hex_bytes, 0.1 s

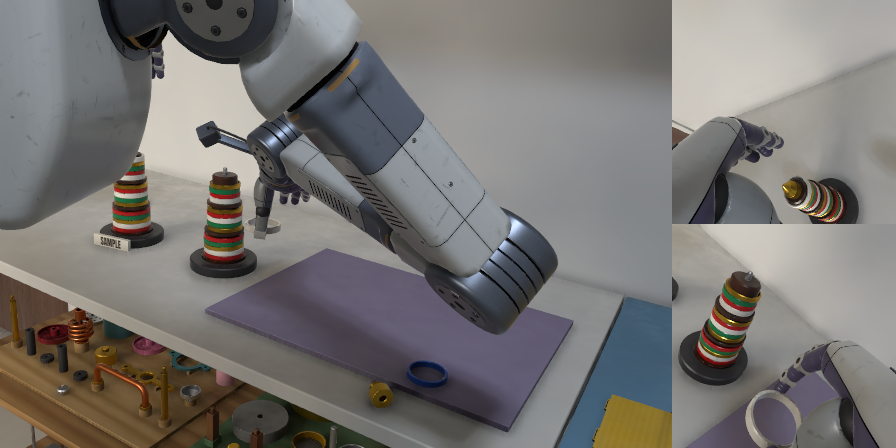R -86 324 933, -15 96 23, 11 -21 97, 77, tips 16 12 109, 22 76 126, 4 131 118, -15 128 112, -33 115 95. L -327 131 1126, 0 100 0, -14 0 -99, 96, tips 15 12 123, 21 -106 124, 4 -106 125, -13 -107 122, -28 -104 102. Base. Camera 468, 2 32 95, 100 -7 0

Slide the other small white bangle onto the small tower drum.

89F8F27C48127FD81E3AA800800800800800800800800800800800800800800800800800800800800800000800800800800800800800800800800800800800800800800800800
